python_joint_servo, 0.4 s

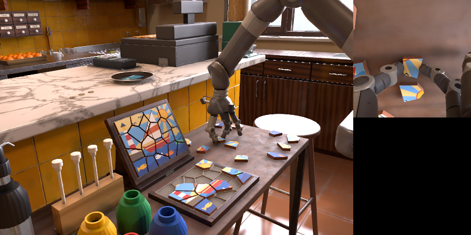R joints -19 42 -19 101 7 47 76, 615 42 25, 0 0 -100, -14 -99 0, 27, tips 0 -27 175, 30 103 173, 0 23 177, -30 98 175. Torso joints 708. Base. Camera -15 1039 517, 62 -71 -33, -76 -65 -3
arm.servo_j([-0.331, 0.728, -0.330, 1.767, 0.126, 0.816, 1.319])
arm.gripper.move(0.027)
arm.move_thumb(0.000, -0.027, 0.175)
arm.move_index(0.030, 0.103, 0.173)
arm.move_middle(0.000, 0.023, 0.177)
arm.move_ring(-0.030, 0.098, 0.175)
torso.move(0.708)
base.move(0.000, 0.000, 0.000)

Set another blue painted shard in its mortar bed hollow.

arm.servo_j([-0.373, 0.664, -0.352, 1.785, 0.082, 0.870, 1.329])
arm.gripper.move(0.012)
arm.move_thumb(0.000, -0.024, 0.174)
arm.move_index(0.030, 0.110, 0.169)
arm.move_middle(0.000, 0.019, 0.176)
